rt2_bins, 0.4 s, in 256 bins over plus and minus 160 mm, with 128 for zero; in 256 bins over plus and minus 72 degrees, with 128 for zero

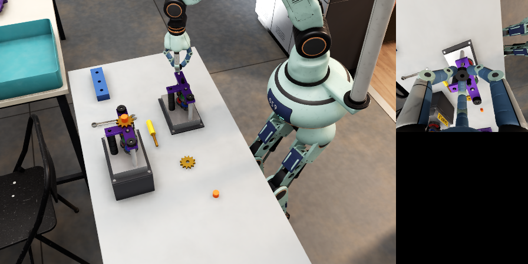R 377 -231 182, 0 0 -100, -49 87 0, 22, tips 0 -18 146, 17 10 146, -17 10 146. Base. Camera 899 843 1147, -33 -58 -75, -87 49 1

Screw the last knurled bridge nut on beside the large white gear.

0 126 125 121 127 128 131 242 128 128 128 128 128 128 128 128 128 128 128 128
